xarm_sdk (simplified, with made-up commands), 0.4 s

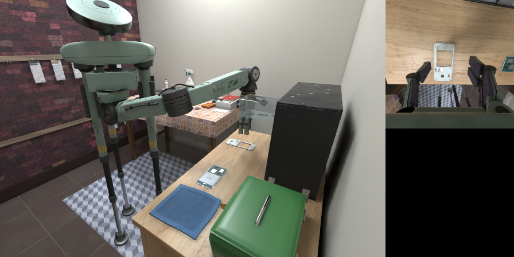R 351 591 96, 13 0 -99, 76 -65 10, 82. Camera 1114 205 451, -91 15 -39, 17 98 -1
arm.set_servo_cartesian([350.9, 590.6, 95.9, 174.4, -4.6, 50.0])
arm.set_gripper_position(579)

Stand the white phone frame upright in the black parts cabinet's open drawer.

arm.set_servo_cartesian([347.2, 603.1, 80.2, 179.4, -0.1, 45.0])
